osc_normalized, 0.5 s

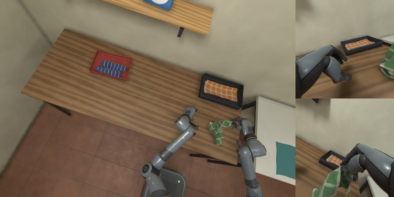R 671 -106 237, 41 27 -87, 90 2 43, 0, tips 16 36 125, 24 49 124, 6 48 125, -14 42 56. L 666 127 125, 17 -51 -85, -98 -3 -18, 45, tips 17 -16 124, 26 -78 125, 6 -78 125, -13 -41 67. Base. Camera 291 490 1146, 35 0 -94, 30 -95 11

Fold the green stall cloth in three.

[0.000, 0.000, 0.000, 0.000, 0.000, 0.000, 1.00, 0.000, 0.000, 0.000, 0.000, 0.000, 0.000, 0.000, 0.000, 0.000, 0.000, 0.000, 0.000, 0.000, 0.000, 0.000, 0.000, 0.000, 0.000, 0.05, 0.000, 0.000, 0.000, 0.000, 0.000, 0.000, 0.000, 0.000, 0.000, 0.000, 0.000, 0.000, 0.000, 0.000, 0.000]
